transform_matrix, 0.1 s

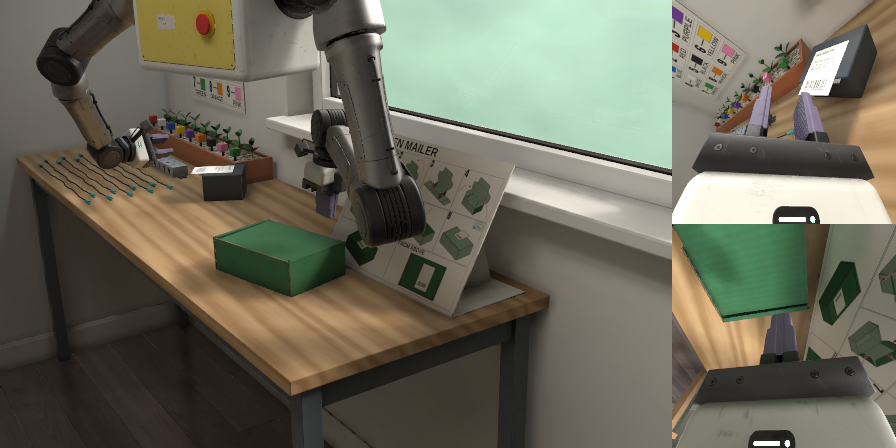R 190 -44 932, 1 18 -98, 100 0 1, 0. L 317 688 940, 99 -8 -10, -13 -53 -84, 30. Base. Camera -932 -1156 1421, 68 66 -31, 69 -73 -3
right matrix: -0.002 1.000 0.013 0.190 0.984 -0.001 0.175 -0.044 0.175 0.013 -0.984 0.932; gripper: 0.000
left matrix: -0.007 -0.129 0.992 0.317 -0.842 -0.534 -0.075 0.688 0.539 -0.836 -0.105 0.940; gripper: 0.030
base: 0.000 0.000 0.000

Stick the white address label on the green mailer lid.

right matrix: -0.002 1.000 0.013 0.190 0.984 -0.001 0.176 -0.044 0.176 0.013 -0.984 0.913
left matrix: -0.006 -0.129 0.992 0.317 -0.843 -0.533 -0.075 0.688 0.539 -0.836 -0.106 0.922
